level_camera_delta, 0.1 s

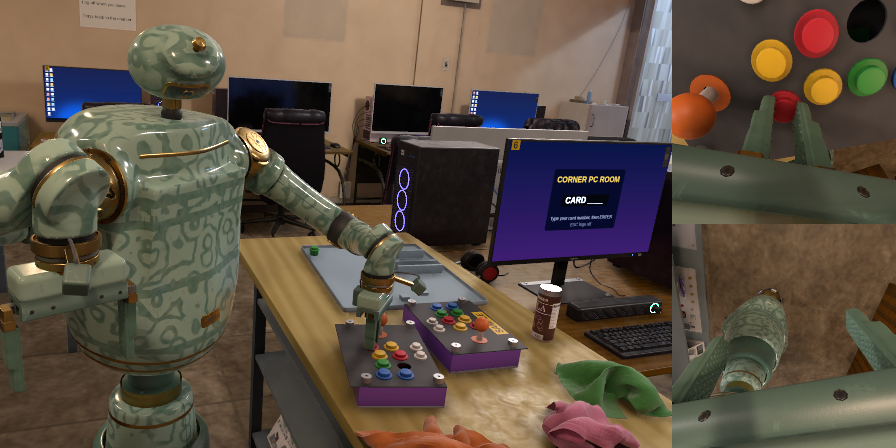R -273 352 595, 1 100 1, -73 1 -68, 110. L 115 558 1100, 0 100 0, -34 0 -94, 19. Base. Camera 1463, 2 27 96, 100 -7 0

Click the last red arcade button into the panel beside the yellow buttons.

R501500500 L501513501500500500481 B500500500
